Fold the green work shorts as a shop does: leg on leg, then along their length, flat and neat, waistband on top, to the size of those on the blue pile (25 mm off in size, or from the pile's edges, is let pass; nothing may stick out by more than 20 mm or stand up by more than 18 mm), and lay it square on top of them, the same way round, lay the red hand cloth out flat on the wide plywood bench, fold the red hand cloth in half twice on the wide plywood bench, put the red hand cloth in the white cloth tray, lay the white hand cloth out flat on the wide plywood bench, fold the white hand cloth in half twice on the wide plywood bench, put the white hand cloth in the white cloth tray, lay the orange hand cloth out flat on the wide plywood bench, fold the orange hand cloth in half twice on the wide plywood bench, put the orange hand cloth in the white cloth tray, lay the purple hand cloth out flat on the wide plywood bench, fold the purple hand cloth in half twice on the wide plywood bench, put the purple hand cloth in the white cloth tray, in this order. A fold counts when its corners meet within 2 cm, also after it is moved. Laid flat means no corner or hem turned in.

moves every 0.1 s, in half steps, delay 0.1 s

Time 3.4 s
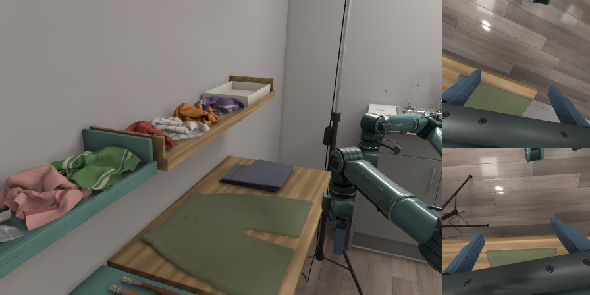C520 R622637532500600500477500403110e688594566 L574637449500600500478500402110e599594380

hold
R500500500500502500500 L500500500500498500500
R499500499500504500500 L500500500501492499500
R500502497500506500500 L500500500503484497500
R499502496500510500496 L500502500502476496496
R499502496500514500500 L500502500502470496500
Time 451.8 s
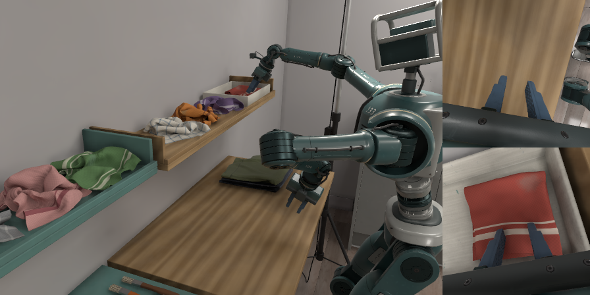C520 R534586678454586520540500592038e628551640 L563661533477590537585537462031e534579458

R500506500
R500500500
hold
hold
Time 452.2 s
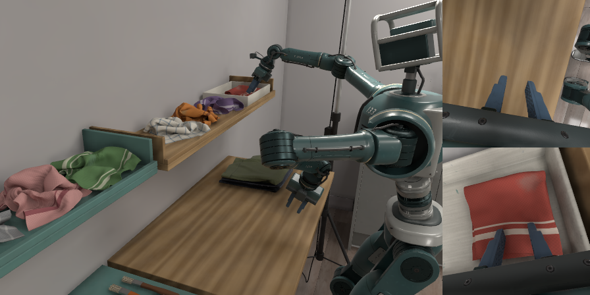C520 R534586678454586520540500592038e628551640 L563661533477590537585537462031e534579459

hold
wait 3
R496502490
R491502478
R487502474
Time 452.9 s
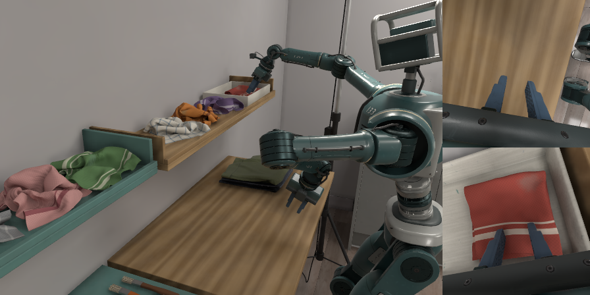C520 R533586677454586520540500592038e628551640 L563661533477590537585537462031e534579459

R487502474500500497500
R487502474
R487502474500500500500
R490502474
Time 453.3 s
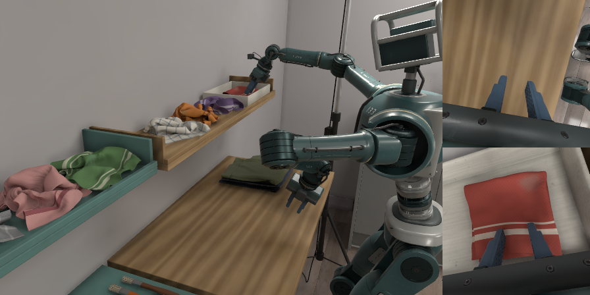C520 R531586671455587520540500591038e627549638 L563661533477590537585537462031e534579459

R490502474
R487502474
R487502474
R487502474
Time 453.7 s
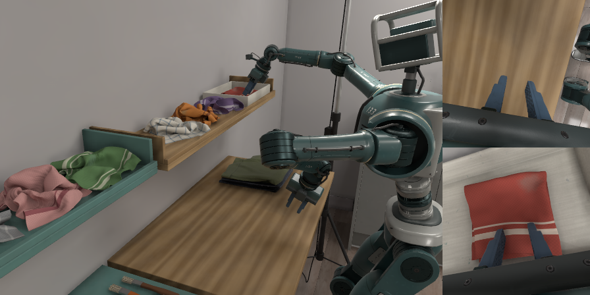C520 R528586666454587521541500591038e626548637 L563661533477590537585537462031e534579459

R488502476
R488502476
R488502473
R488502473
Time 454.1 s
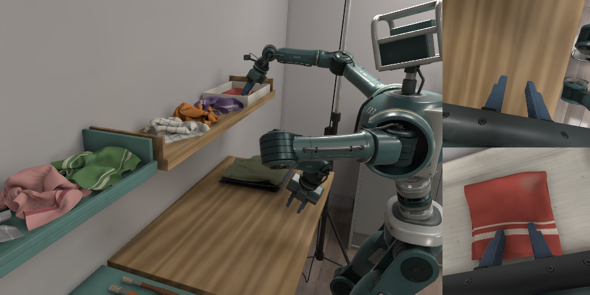C520 R526586660454587521541500591038e624546636 L563661533477590537585537462031e534579459

R487502474
R487502474
R487502474
R488502476
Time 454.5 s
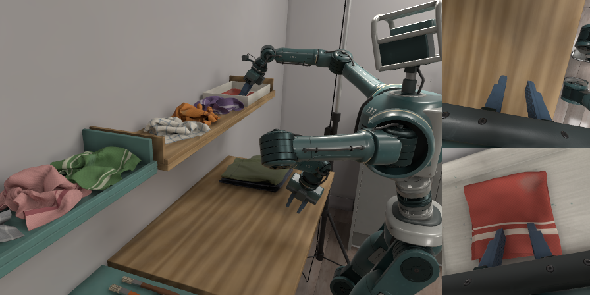C520 R523586654454587521541500591038e623545634 L563661533477590537585537462031e534579459

R488502476
R492502483
hold
hold
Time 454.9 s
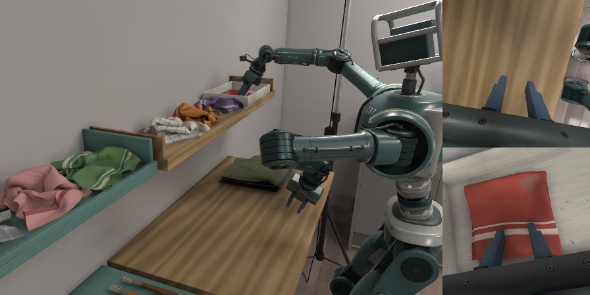C520 R521586649454587521541500591038e621544632 L563661533477590537585537462031e534579459

hold
R499502499
R496502493
R495500489
R493502487
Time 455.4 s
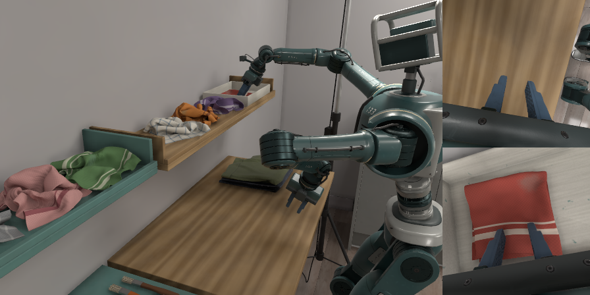C520 R521586649454587521541500591038e621544632 L563661533477590537585537462031e534579459

R493502487
R493502487
R493502487
R493502487
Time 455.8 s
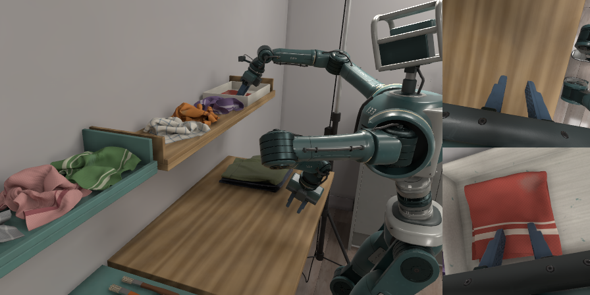C520 R519586646454587521541500591038e619546632 L563661533477590537585537462031e534579459

R493502487
R496502487
R496502490
hold
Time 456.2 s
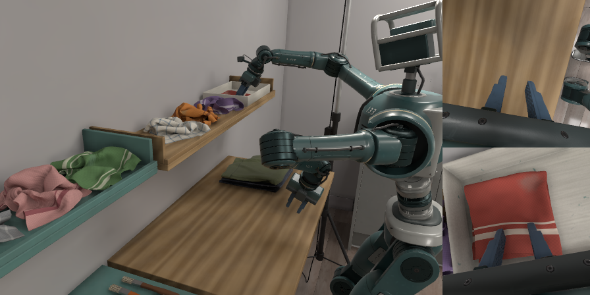C520 R518586643454587521541500591038e618548633 L563661533477590537585537462031e534579459

R500502500
hold
hold
R499500499e496520507
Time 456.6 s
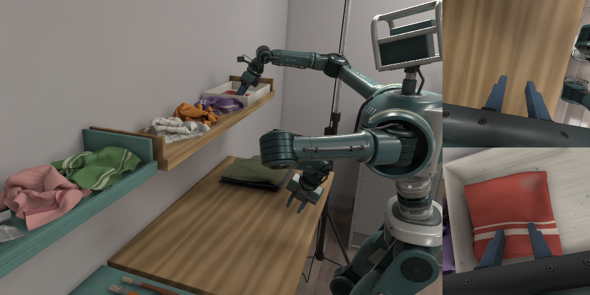C520 R518586642454586521541500591038e618549633 L563661533477590537585537462031e534579459

R500498500e493536512
R501492504499500501500e498526510
R501484504500500503500e501506504
R501478501e504492499
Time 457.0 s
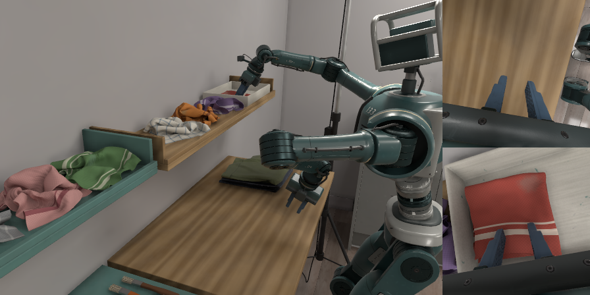C520 R518585642454586520540500591038e617554635 L563661533477590537585537462031e534579458

R504474499501500504500e507484499
R510468499503500506500e517476501
R516460499503500506500e524468499
R521458496503500506500e528468501
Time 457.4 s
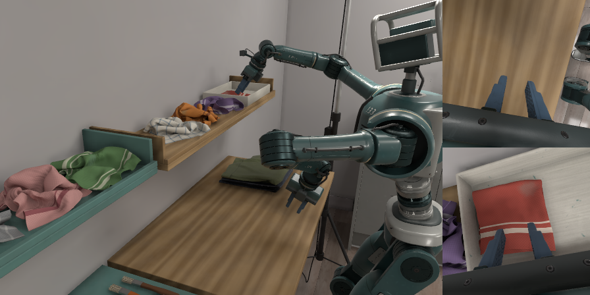C520 R520578642451584522540500591038e619551635 L563661533477590537585537462031e534579458

R526460495503500506500e532474505
R529462492504500507500e536482510
R531464490503500509497
R537464487503500509500
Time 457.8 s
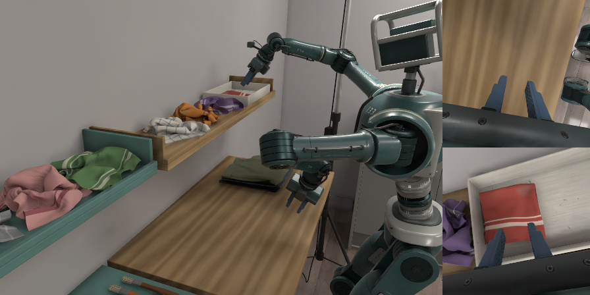C520 R525569641446581524540500591038e626545636 L563661533477590537585537462031e534579458

R544466486504500510500
R549470482505500509500
R547474480504500507500
R536480486503500506500e532502511
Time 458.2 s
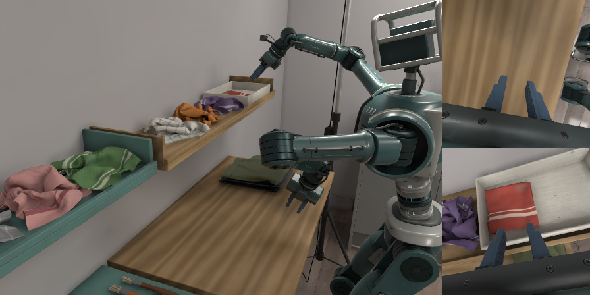C520 R535562637441576526540500591035e637542639 L563661533477590537585537462031e534579458

R524488491
R511496495
R503498497500500500500
hold
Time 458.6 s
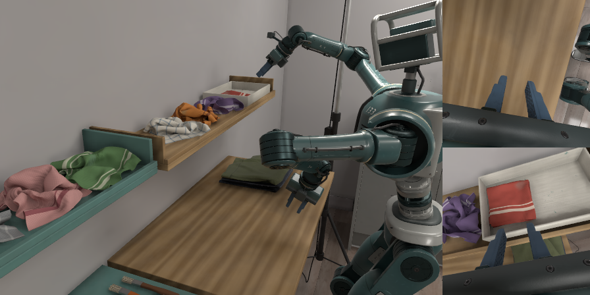C520 R540560635439575527541500591035e642543640 L563661533477590537585537462031e534579458

hold
B500502500
B499506500
B498513500
B498520500
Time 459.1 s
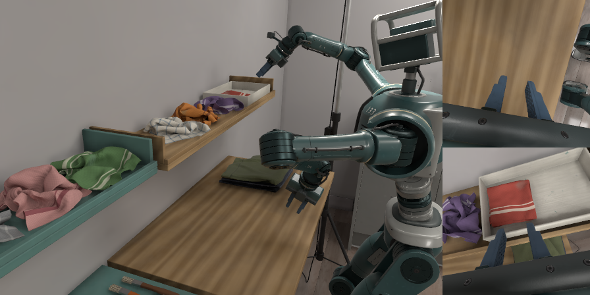C520 R540560635439575527541500591035e642543639 L563661532477590537585537462031e534579457

B497526500
B497530500
B496532501
B496533501
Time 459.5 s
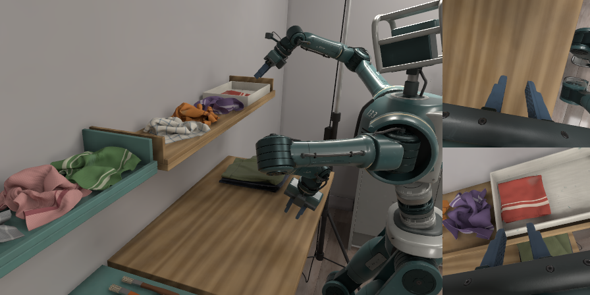C520 R536560624439575527541500591035e639543629 L560661521477590537585537462031e531579447

B496532500
B497530500
B497526500
B497522500
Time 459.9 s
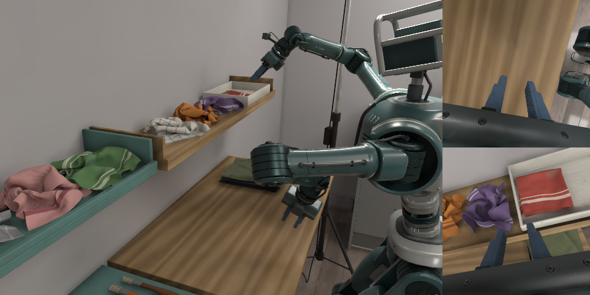C520 R532560610439575527540500591035e634543615 L555661507477590537585537462031e527579433

B498516500
B499509500
hold
hold
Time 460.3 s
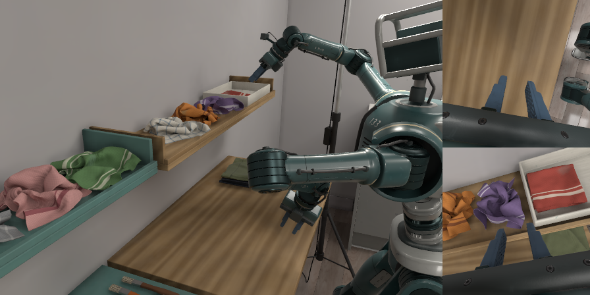C520 R530560602439575527540500591035e632543608 L553661500477590537585537462031e524579426

hold
hold
hold
hold
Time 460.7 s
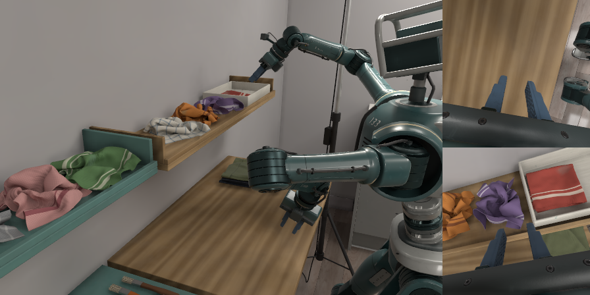C520 R530560603439575527540500591035e632543608 L553661500477590537585537462031e525579426

hold
R507500499500498500500 L492492500501498499500
R516502496501494501500 L482480501504496499500
R527502494501488504500 L469464502506490497500
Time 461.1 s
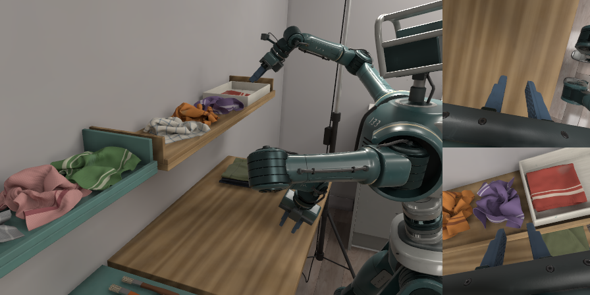C520 R531560603439575526539500592035e633543608 L552659500477590538585537463031e525578425

R536504491501484507500 L460452502507488496500
R540508490501484507500 L452444501510486496500
R540510490503482506500 L450440500510486496500e518460455
R540512490503480506500 L448438500510484496500e520460460
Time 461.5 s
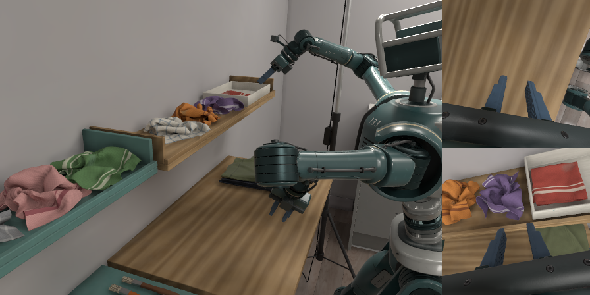C520 R539561601432571520528500596035e642547612 L543648500476588541589536474031e527572416

R538512491500482506500 L452440501510484496500e518468458
R536514491500482506500 L453438500511486495500e523474460
R534514490503482506500 L452438498510486493500
R531514490501482507500 L455436499509488495500
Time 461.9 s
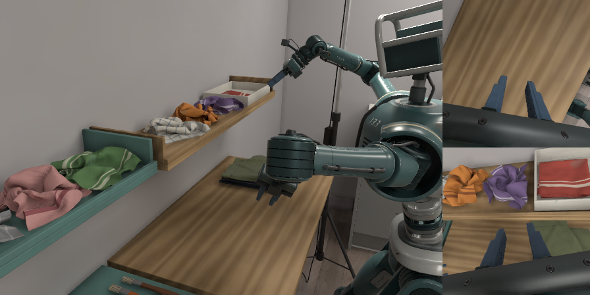C520 R547565599427568510514500599035e652555615 L532635500474585545593534487031e532564407

R529516490500482508503 L459436497507490496500
R529520490498482507500 L461434496506490495500
R529522490500484506500 L461432496506492495500
R527524491501484507500 L461430496507492493500e516480482
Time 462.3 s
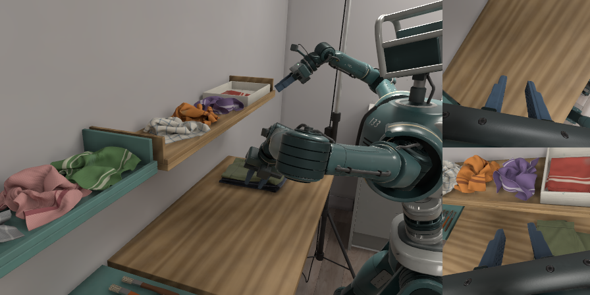C520 R554568596422563500500501600038e661563616 L523620500474584548595531497031e536560400

R526526492498482507500 L463432496507492493500
R526528492498482507500 L463432496506492495500
R524530491498484507500 L462432495506492495497
R524530488500484508500 L462432495506490495500
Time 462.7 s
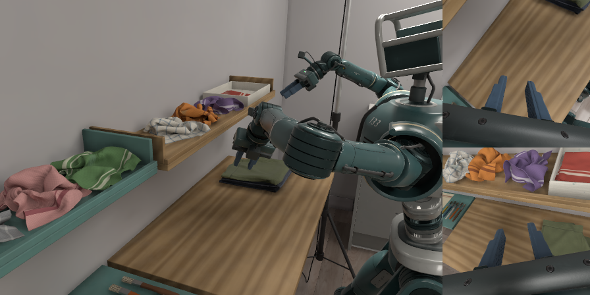C520 R559574594420559489487501599038e670571616 L515604499476583551596526504030e539557397

R524530488500482508503 L459434494507490493500
R523532489498482507500 L459438497507492493500
R522534488497482508500 L455438496507492493500e503484509
R522536482497478511500 L451436494507494493500e501480513
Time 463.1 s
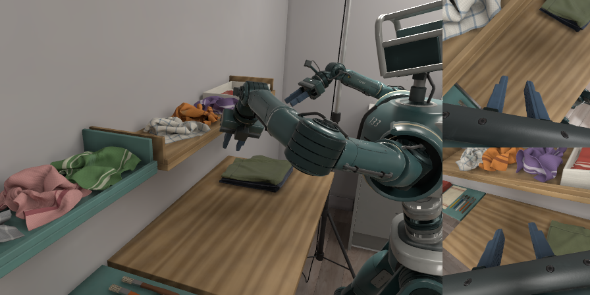C520 R565581592418553478474500597041e678580613 L505590497477581554597520512028e540555397

R525538480495474513500 L449432495507496493500
R522540479494474514500 L446434495506496492500
R519542477492474515503e523544481 L442438494507496490500
R516542476494472514500 L442448500507496490500
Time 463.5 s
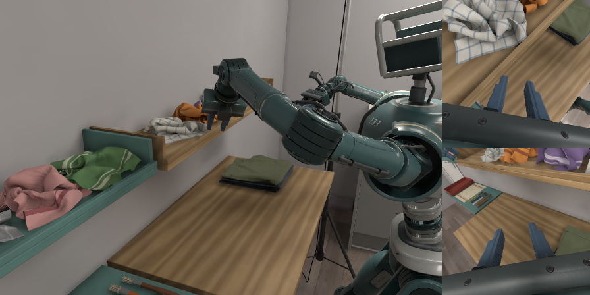C520 R570590587419544460456501590044e685588609 L494575496480580557598513516028e539551400

R515540475494472514500 L442462505506496492500
R511538479493474512500 L443482512504496493500
R508536479491476514504 L441500516504500493500
R504534477490478512500 L438514522503502494500
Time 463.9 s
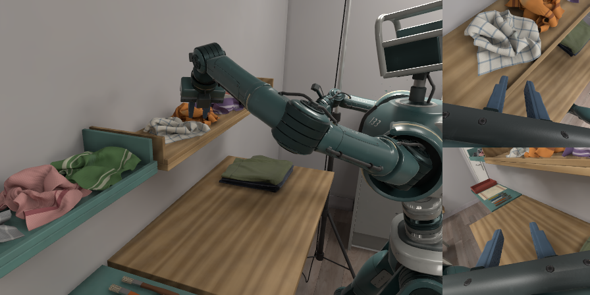C520 R573598582425532442439501579047e687595607 L481568498484578560598505519028e536550409

R502530476491478511500 L437526523502502496500
R501528475493478510500 L436536525502502496500
R498526474493480510500 L438540525502502496500
R496518481493484507500 L454536521
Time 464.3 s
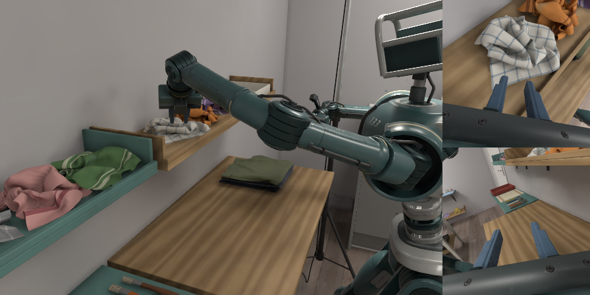C520 R573605576434521428426500568048e685596608 L467575503489578562599501516028e530553422

R499510490496490504503e484480512 L471526513500500500500
R500504494 L487512504
L496504498500500500500
R500500500 L499500499
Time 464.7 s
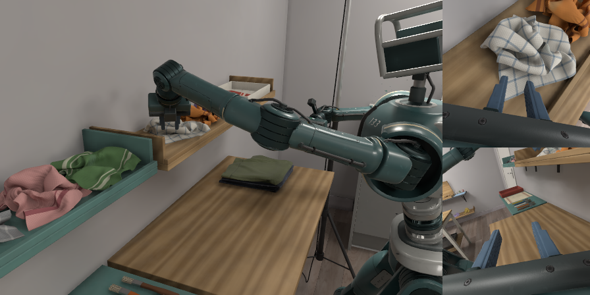C520 R573607574438517423422500563051e682592610 L462579505490578562599500516028e528556431

hold
hold
hold
L500506500
L497514500
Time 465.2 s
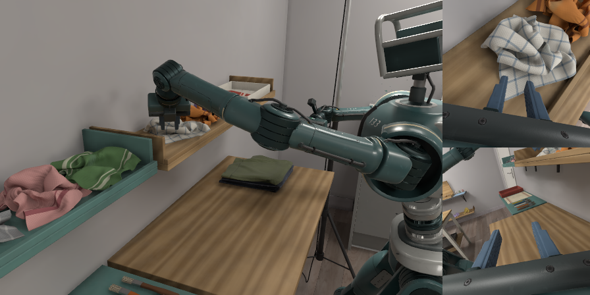C520 R573607574438517424422500563051e682592610 L462579505490578562599500516028e528556432

L494520500
L494522500
L494520500
L497518500
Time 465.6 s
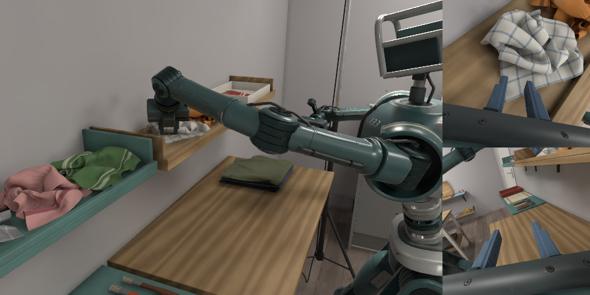C520 R573607574438517424422500563051e682592610 L461584505490578562599500516028e527558431

L499510501
hold
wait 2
L500502500
L500504500
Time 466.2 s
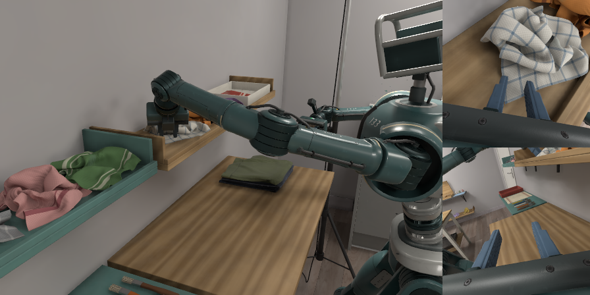C520 R573607574438517424422500563051e682592610 L460586505490578562599500516028e527559431

L499506499
L499506499
L500508500
L500508500
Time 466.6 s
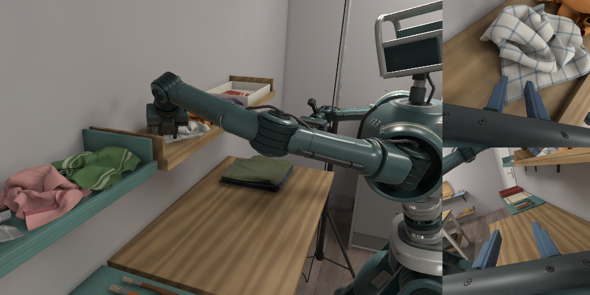C520 R573607574438517424422500563051e682592610 L460587505490578562599500516028e527560431

L500506500
L500506500
L500508500501500499497
L500500500500500500496
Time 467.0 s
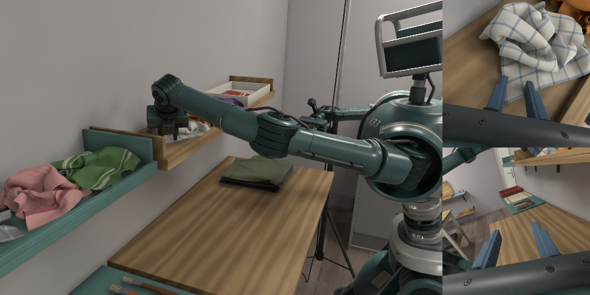C520 R573607574438517424422500563051e682592610 L460588505490578562599500516028e526560430

hold
hold
hold
hold
hold
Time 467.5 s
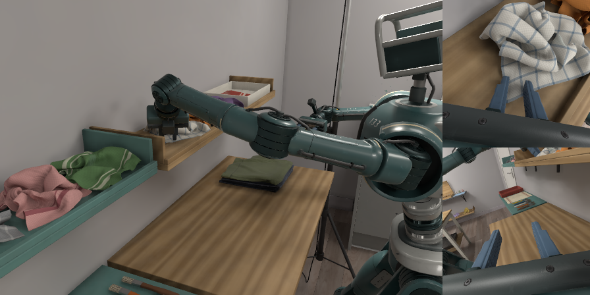C520 R573607574438517424422500563051e682592610 L460588505490578562599500516024e527560430

L500500500500500500503
L500502500
L500506500501500499497
L500508500
L500512500500500500500
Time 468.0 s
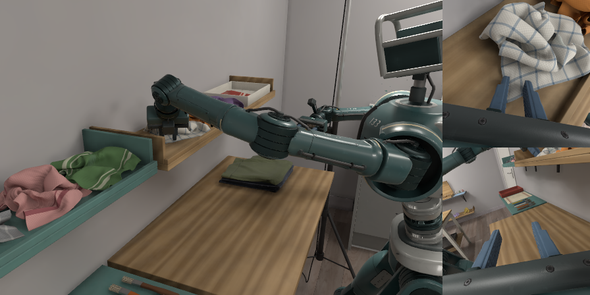C520 R573607574438517424422500563051e682592610 L461588505490577563599500516021e526561430

L500512500499500501497
hold
L497512500
L497512500499500499495
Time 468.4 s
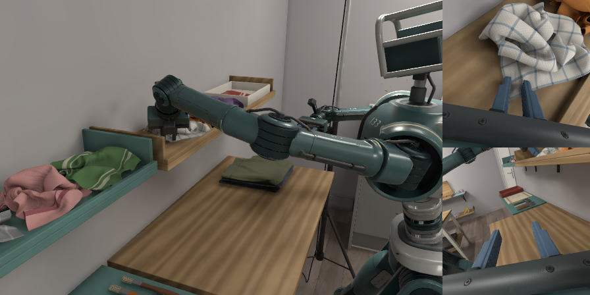C520 R573607574438517424422500563051e682592610 L461588505489577563599501516018e527561429

hold
L497512500499500499497
hold
L497512500497500500494
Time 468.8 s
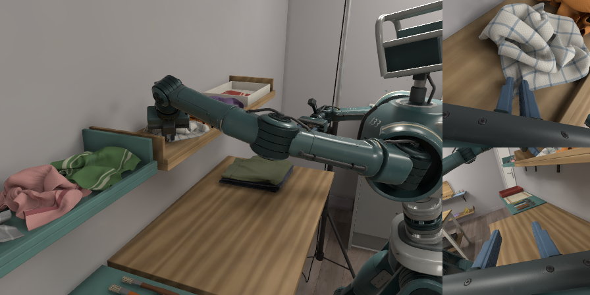C520 R573607574438517424422500563051e682592610 L461588505490577563599500516011e526561429

L497512500497500500494
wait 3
L499510499
hold
hold
L500512500
hold
